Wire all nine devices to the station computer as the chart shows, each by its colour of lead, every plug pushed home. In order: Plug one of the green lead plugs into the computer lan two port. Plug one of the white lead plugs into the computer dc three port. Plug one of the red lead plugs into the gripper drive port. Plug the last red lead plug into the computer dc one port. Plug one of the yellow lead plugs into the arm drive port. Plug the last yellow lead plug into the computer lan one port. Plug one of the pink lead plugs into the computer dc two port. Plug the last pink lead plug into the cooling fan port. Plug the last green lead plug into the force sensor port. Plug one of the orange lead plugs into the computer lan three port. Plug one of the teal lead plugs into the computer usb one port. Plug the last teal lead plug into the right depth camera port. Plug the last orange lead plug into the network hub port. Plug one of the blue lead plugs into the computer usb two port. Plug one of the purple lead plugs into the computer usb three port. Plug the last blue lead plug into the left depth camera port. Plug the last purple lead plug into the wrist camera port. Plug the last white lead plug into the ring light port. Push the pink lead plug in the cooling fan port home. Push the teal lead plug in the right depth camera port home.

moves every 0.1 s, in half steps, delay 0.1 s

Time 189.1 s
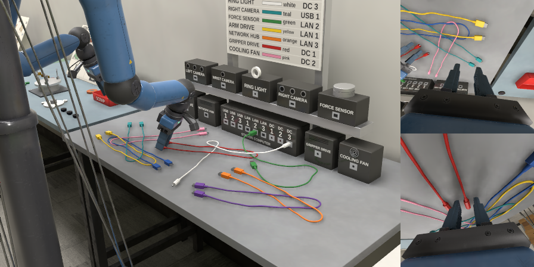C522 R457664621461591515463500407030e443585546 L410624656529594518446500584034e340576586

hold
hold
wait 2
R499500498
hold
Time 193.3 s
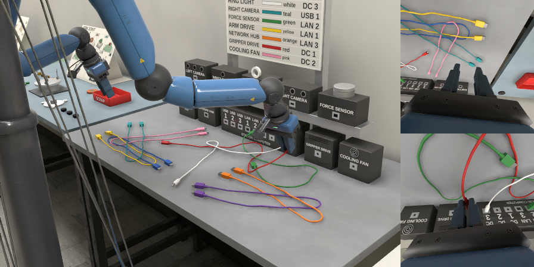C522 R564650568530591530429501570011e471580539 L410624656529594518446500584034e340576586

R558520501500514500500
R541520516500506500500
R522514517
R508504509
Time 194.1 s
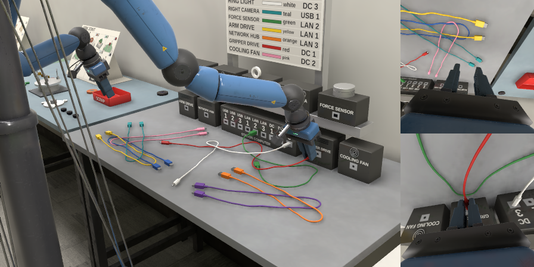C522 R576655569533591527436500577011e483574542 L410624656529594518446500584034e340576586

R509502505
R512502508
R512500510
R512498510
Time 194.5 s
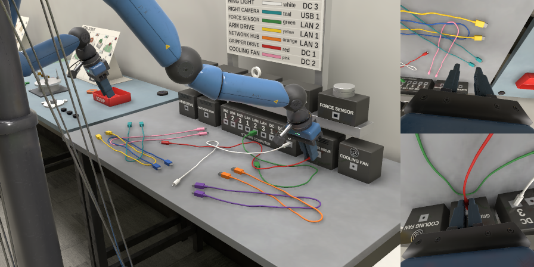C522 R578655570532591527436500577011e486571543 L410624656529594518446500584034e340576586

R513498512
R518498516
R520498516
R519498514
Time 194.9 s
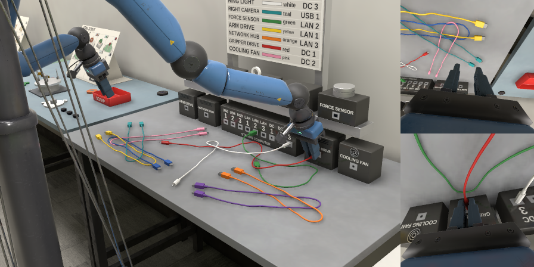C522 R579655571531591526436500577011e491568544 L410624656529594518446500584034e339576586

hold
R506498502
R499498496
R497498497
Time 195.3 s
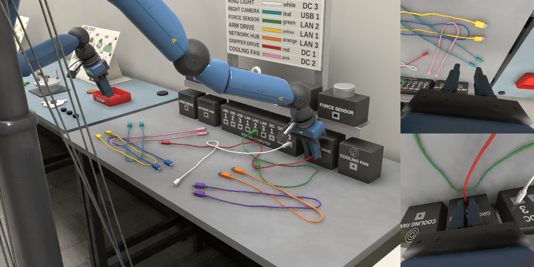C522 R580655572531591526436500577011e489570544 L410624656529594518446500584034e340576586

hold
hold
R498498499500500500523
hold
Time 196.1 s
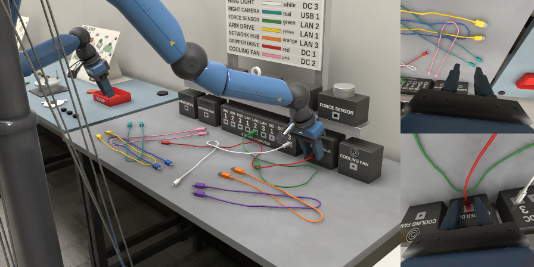C522 R579655571532591527436500577034e488570543 L410624656529594518446500584034e340576586

R499498498
R492484491501500498500
R479466485501498496500
R452454488501492498500
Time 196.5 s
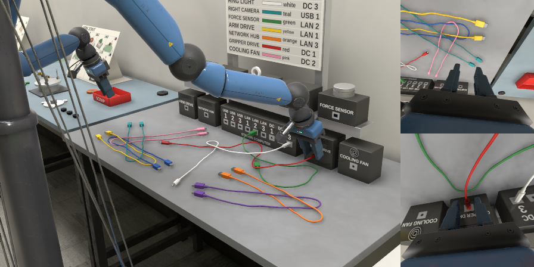C522 R578652570533591527436500577034e482574542 L410624656529594518446500584034e340576586

R427454501498482499500
R413470532496470499500
R410490565496460501500
R407502579496454501500
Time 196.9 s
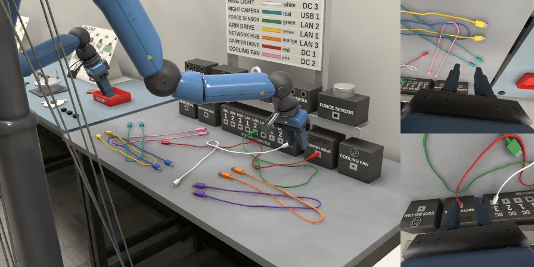C522 R561644574529591530424502565034e466581541 L410624656529594518446500584034e340576586

R408506583496450499500
R405508580498450499500
R402506577498448501500
R398506574498448501500
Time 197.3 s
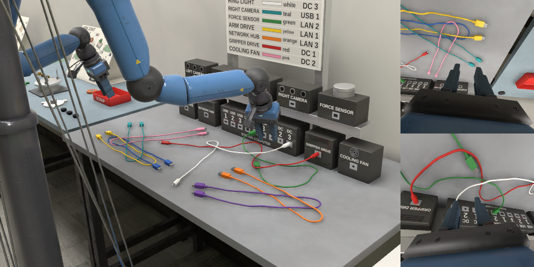C522 R541646592516592536405504532034e456584542 L410624656529594518446500584034e340576586

R397506571499448502500
R396506569499446502500
R393506566499444502500
R392506562499442502500
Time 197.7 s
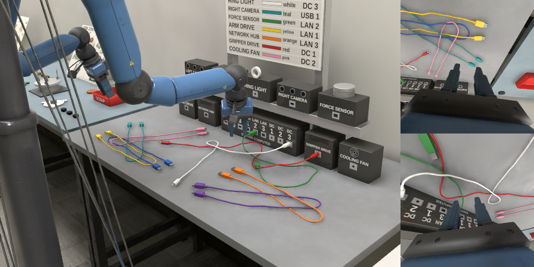C522 R518647607501593538400504491034e449585543 L410624656529594518446500584034e340576586

R391506557499442502500
R388504554501440504500
R386502552501438504500
R386502547501438504500
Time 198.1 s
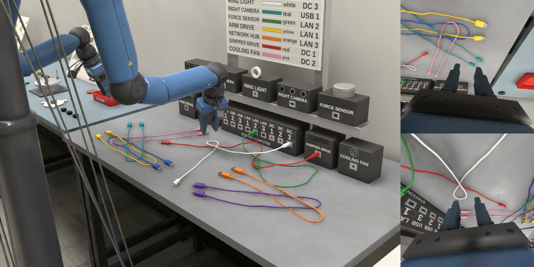C522 R493648619483593533414502448034e447585545 L410624656529594518446500584034e340576586

R384502545503436505500
R388502539502436507500
R398500534500440506500
R420500524500454506500
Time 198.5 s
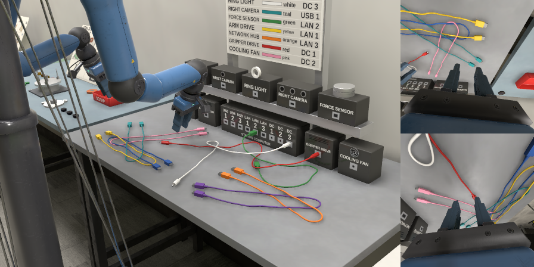C522 R468649628466592521448500415034e446584550 L410624656529594518446500584034e340576586

R445500515501468504500
R472498508501484502500
hold
hold
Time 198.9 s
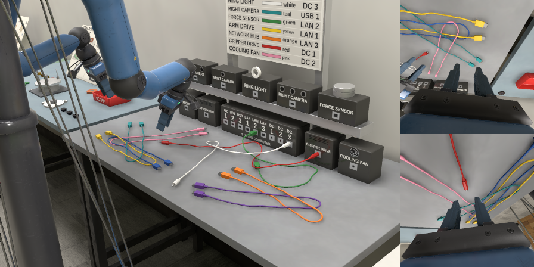C522 R458649632461591514466500406034e446584553 L410624656529594518446500584034e340576586

hold
R505516497502500501496
R509534497
R511548497499500502500
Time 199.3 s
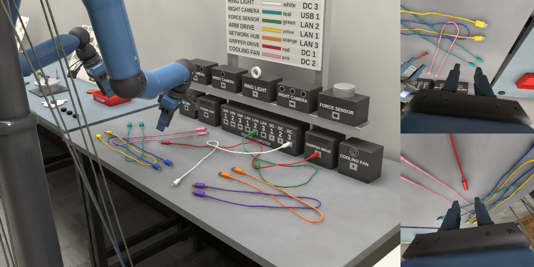C522 R459651631460591515466500406034e446584553 L410624656529594518446500584034e340576586

R513554498499500502506
R509548497
R502534499
R500516500501500498500
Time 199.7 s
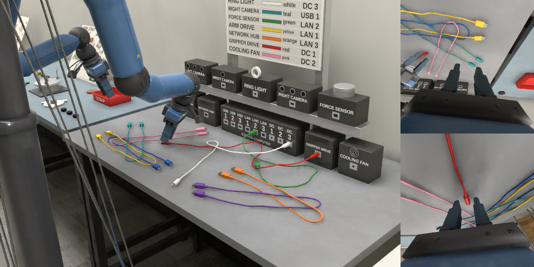C522 R461662630459590514466500406030e449583556 L410624656529594518446500584034e340576586

hold
hold
hold
R500500500
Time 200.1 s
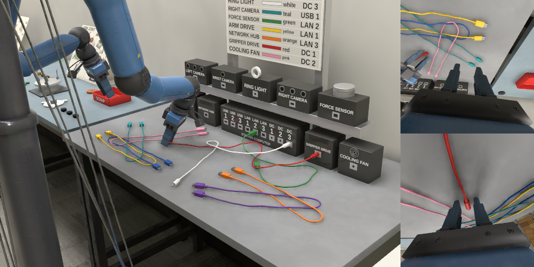C522 R461663631460590514467500406030e449583556 L410624656529594518446500584034e340576586

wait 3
R500498500500500500470
hold
R500500500
hold
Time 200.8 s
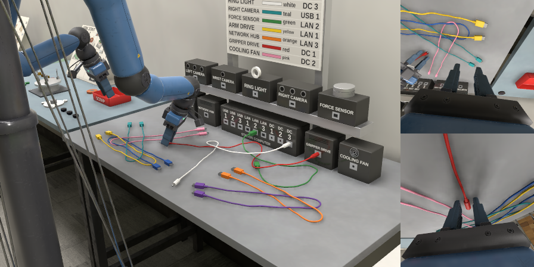C522 R461663631460590514467500406013e449583556 L410624656529594518446500584034e340576586

hold
hold
R500488500
R499468502
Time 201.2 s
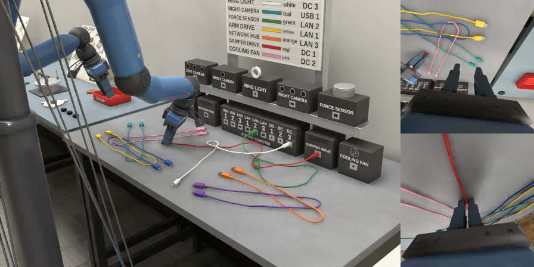C522 R461662631460590515467500406011e449583556 L410624656529594518446500584034e340576586

R499444502502500501500
R498422499
R514424496496514499500
R542444492493538496500
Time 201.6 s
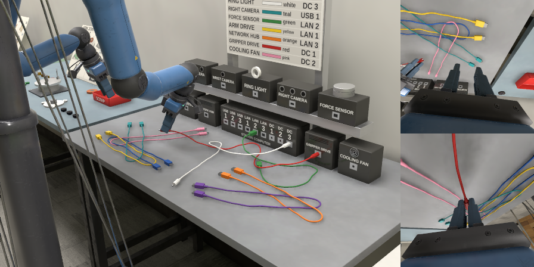C522 R462648631462591516462501407011e447584552 L410624656529594518446500584034e340576586

R565470486491556495500
R576494483492564493500
R579508482492566493500
R582512479493566494500
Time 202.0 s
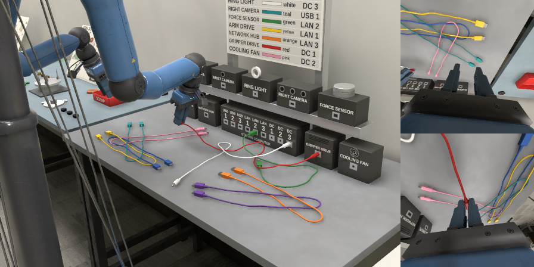C522 R478645627475593525424498435011e446585548 L410624656529594518446500584034e340576586

R583514475495566494500
R581514472497566495500
R583512468499566496500
R586510463499568496500
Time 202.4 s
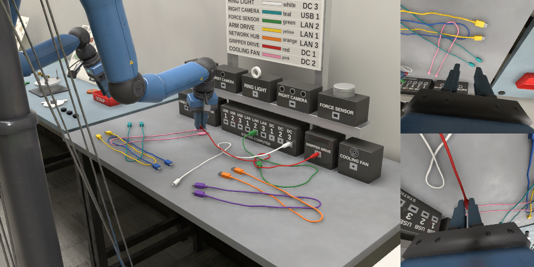C522 R497647621493595532402499480011e446585545 L410624656529594518446500584034e340576586

R587508461501568496500
R585506459504566495500
R587506455504566495500
R588506451506566495500
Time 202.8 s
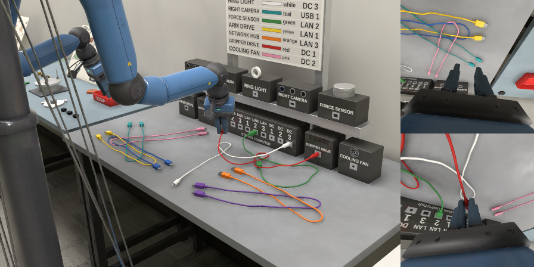C522 R516649612512594532405501532011e447585543 L410624656529594518446500584034e340576586

R589506454508564494500
R588506457508560494500
R584508471508550494500
R574514489507536496500
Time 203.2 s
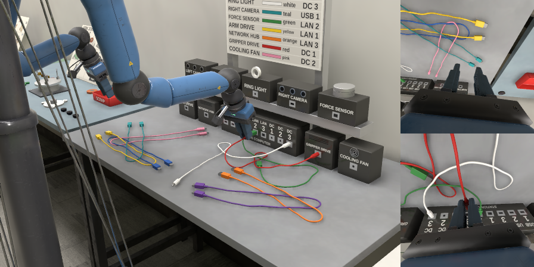C522 R535651603529591529429501570011e451585544 L410624656529594518446500584034e340576586

R559516505503520497500
R541516516500508500500
R524512518500502500500
hold
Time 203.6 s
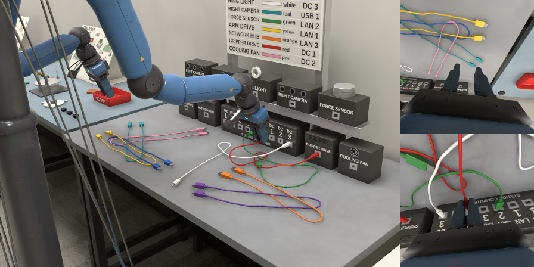C522 R545655605533591527436500577011e460582549 L410624656529594518446500584034e340576586

R499500502
hold
hold
R504500501
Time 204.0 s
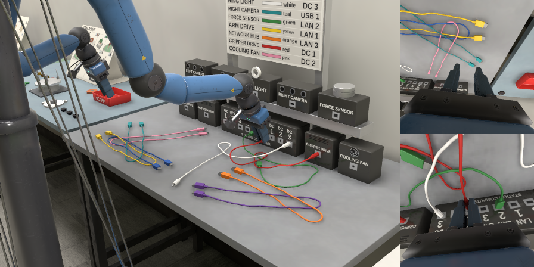C522 R545655605533590527436500577011e460582549 L410624656529594518446500584034e340576586

R510502503
R513502506
R512500510
R511500512
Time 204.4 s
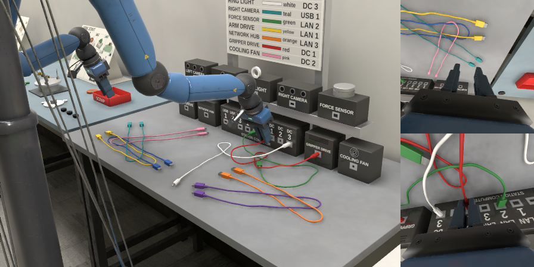C522 R548655607533590527436500577011e462581550 L410624656529594518446500584034e340576586

R513500512
R517500513
R520500516
R520500516
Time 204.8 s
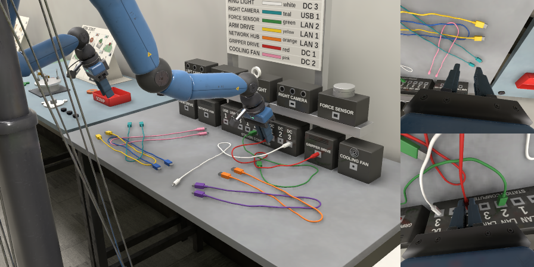C522 R549655608532591527436500577011e466580552 L410624656529594518446500584034e339576586

R514500510
R505498504
R497498497
R495498496
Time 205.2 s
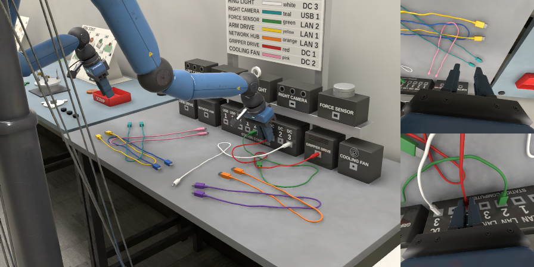C522 R549655608533591527436500577011e464580552 L410624656529594518446500584034e340576586

hold
hold
R497498497500500500523
hold
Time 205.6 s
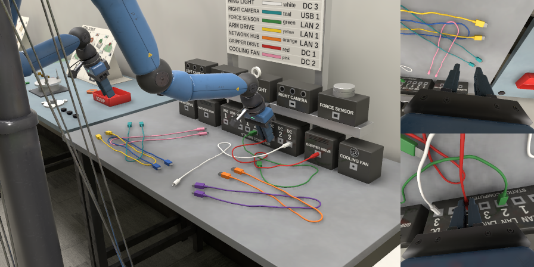C522 R549655608533590527436500577011e464580552 L410624656529594518446500584034e340576586

hold
hold
hold
hold
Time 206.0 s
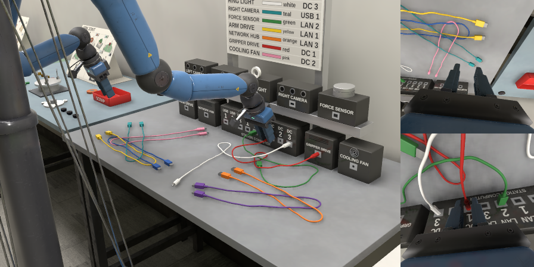C522 R549655607533590527436500577034e464581551 L410624656529594518446500584034e340576586

R498498499 L500502500500498500500
R490486493 L499512498495486503500
R479468481 L497522497490472505500
R466454461500498500500 L492532498487458509500
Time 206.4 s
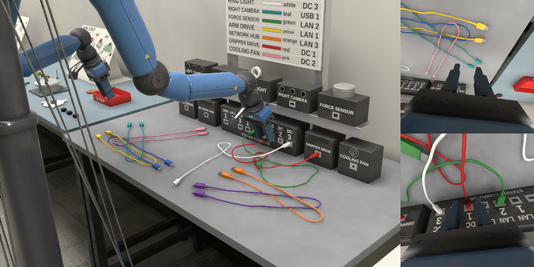C522 R546651605533590527436500577034e460582549 L410627656525595518437502578034e339576588

R457446443499494502500 L489540495486446511500
R455448422495490503500 L489540497491440510500
R461454407493488504500 L489536501495438511500
R466460398494484505500 L490534505497436510500
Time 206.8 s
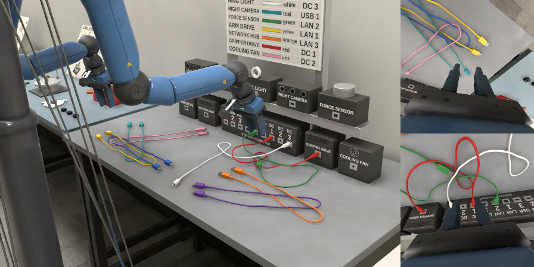C522 R537640589530592527431501572034e447585540 L407636655509598518409501542034e340579595

R470462393494482505500 L491534508502434509500
R470462391494482505500 L489532509505434510500
R471462393494484505500 L490528512508434509500
R472460398496484505500 L490526514513434506500
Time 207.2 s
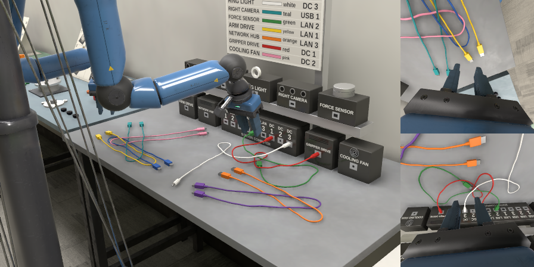C522 R530631565523593527422501563034e438586535 L405643657492597522400494493034e343581601

R476462407499484504500 L490524514517434505500
R481470430499488502500 L492520514520434504500
R489480453498492501500 L493516515522438502500
R495490475 L494512513520450502500
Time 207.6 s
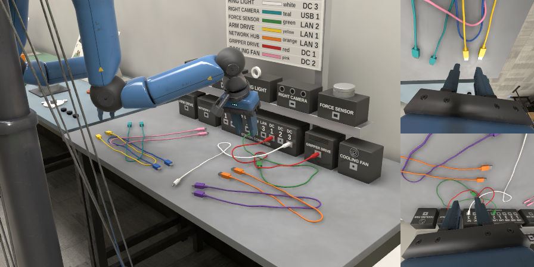C522 R526624549519594529417500555034e436586535 L403648661476593528417496445034e347583606

L497508510515464500500
L498504506508482500500
hold
R501500498
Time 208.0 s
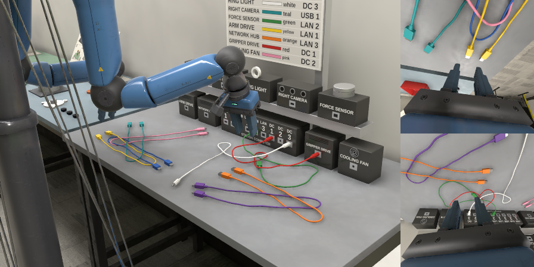C522 R526624549519594528416500555034e437586535 L403649662471591531427500432034e349584608

hold
hold
L500500500
L501508498
L504524495500506500500
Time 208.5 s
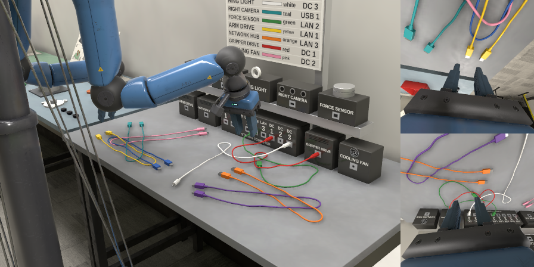C522 R526624548519594528416500555034e437586535 L403649662471591531427500432034e349584608

L509540492500510500500
L509552490501510498500
L507552492501506498500
L503540497
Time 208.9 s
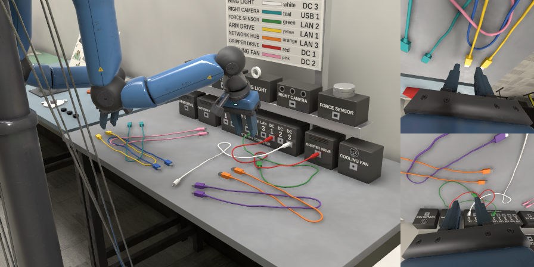C522 R526624548519594528416500555034e437586535 L404659660473591533423500436034e350584609

L501524498
L500510500
hold
hold
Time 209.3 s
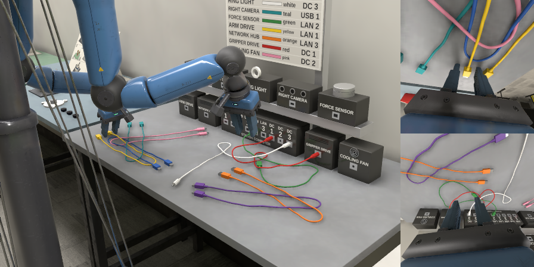C522 R526624548519594528416500555034e437586535 L405664660473591533423500437034e351584610

L500498500500502500466
hold
hold
hold
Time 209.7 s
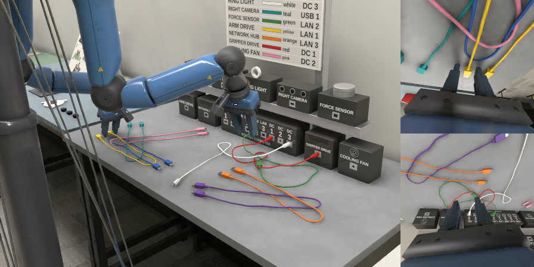C522 R526624548519594528416500555034e437586535 L405663660474591533422500437021e351584610

hold
hold
L498496499
L498480499
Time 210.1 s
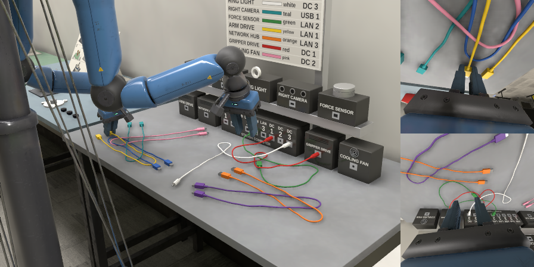C522 R526624548519594528416500555034e437586535 L405663660474591533422500437015e351584610

L500458500
L504432501500502500500
L511420505498508501500
L539442518490528499500
